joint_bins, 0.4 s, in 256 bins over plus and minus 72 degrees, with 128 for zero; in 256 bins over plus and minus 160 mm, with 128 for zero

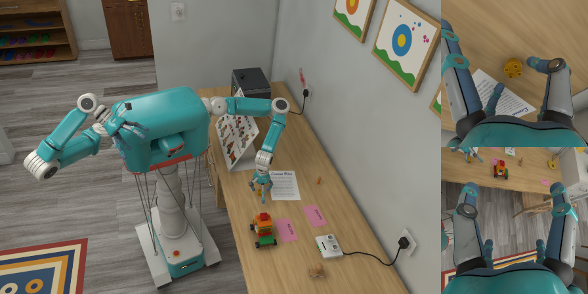R joints 87 73 -11 127 -68 93 -37, 315 -182 533, 51 55 -67, 62 -77 -16, 126, tips 0 -73 123, 72 0 123, 0 72 123, -72 0 123. L joints 37 81 -57 122 -107 72 -63, 343 384 35, 0 0 -100, -39 -92 0, 56, tips 0 34 123, 96 0 109, 0 -35 123, -93 0 112. Torso joints 410. Base. Camera 1360 -334 1412, -67 32 -67, 43 90 1

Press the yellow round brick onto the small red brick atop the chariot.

128 128 128 128 128 128 128 255 128 128 128 128 128 128 128 128 128 128 128 128 127 125 127 125 126 126 127 43 128 117 128 128 128 128 128 140 128 128 128 128 128 128 128 128
